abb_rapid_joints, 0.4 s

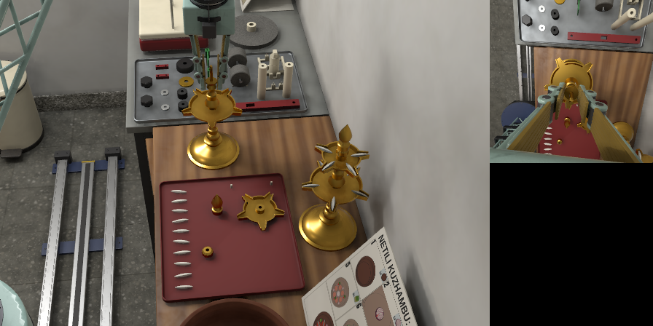R joints 40 40 93 0 46 -35, 665 -528 268, 0 0 -100, -8 -100 0, 29. Torso joints 220. Camera -563 -461 1283, 67 -9 -74, -11 -99 2
MoveAbsJ [39.8,40.0,93.4,0.1,46.4,-35.3], vmax, fine, tool0;
g_MoveTo 28.9;
Set_torso [220.0];

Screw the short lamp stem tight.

MoveAbsJ [39.8,40.1,93.3,0.2,46.5,2.1], vmax, fine, tool0;
g_MoveTo 23.6;
